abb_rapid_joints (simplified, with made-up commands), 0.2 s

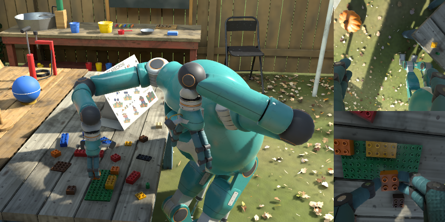R joints 96 48 -65 105 81 -91 19, 479 -68 75, 2 3 -100, 53 85 4, 25, tips 0 -21 145, 12 22 146, -12 22 146. L joints 91 104 -29 120 -59 111 -39, 355 339 326, 0 0 -100, 0 -100 0, 126, tips 0 75 145, 12 -74 147, -12 -74 147. Torso joints 390. Base. Camera 915 1045 887, -51 -75 -43, -83 56 0
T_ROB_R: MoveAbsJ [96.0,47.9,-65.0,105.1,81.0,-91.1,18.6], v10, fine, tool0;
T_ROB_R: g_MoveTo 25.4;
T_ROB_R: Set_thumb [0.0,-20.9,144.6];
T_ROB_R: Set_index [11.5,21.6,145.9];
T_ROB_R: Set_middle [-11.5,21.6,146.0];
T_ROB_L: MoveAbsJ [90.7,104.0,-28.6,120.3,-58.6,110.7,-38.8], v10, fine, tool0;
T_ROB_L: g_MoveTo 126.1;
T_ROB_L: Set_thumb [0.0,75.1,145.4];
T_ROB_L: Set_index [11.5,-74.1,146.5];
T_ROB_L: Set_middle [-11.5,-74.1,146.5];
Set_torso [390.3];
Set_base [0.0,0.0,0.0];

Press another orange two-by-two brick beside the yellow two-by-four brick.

T_ROB_R: MoveAbsJ [98.4,39.8,-65.7,100.3,79.6,-92.5,26.5], v300, fine, tool0;
T_ROB_R: g_MoveTo 10.7;
T_ROB_R: Set_thumb [0.0,4.2,133.1];
T_ROB_R: Set_index [11.5,1.5,138.9];
T_ROB_R: Set_middle [-11.5,1.4,138.3];
T_ROB_L: MoveAbsJ [90.7,104.1,-28.6,120.3,-58.6,110.7,-38.8], v10, fine, tool0;
Set_base [-0.2,0.1,0.0];
